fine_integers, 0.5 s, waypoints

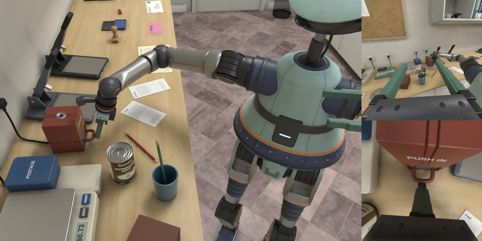R 335 -618 37, 17 -29 -94, -86 -52 1, 0. L 315 67 430, 24 -97 -7, -97 -24 5, 80. Camera 879 0 847, -64 -33 -69, -45 89 0
33529,-61837,3675,25546,-14432,4421,0,31537,6704,42984,14606,-10885,13103,8000

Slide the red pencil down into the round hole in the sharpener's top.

31551,-56327,6702,25125,-18458,2147,2356,31526,6721,42993,14601,-10885,13105,8000
